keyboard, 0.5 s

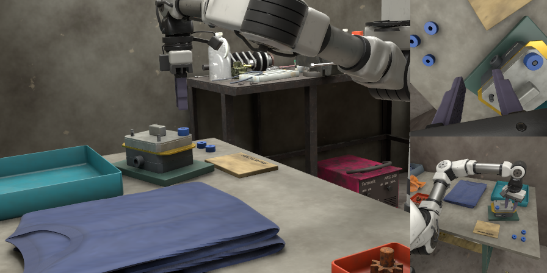R -64 188 1202, 0 100 0, 14 0 -99, 36. Base. Camera 328, -1 22 98, 100 6 0

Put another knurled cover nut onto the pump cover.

> a6 f15 w86 i1 q47
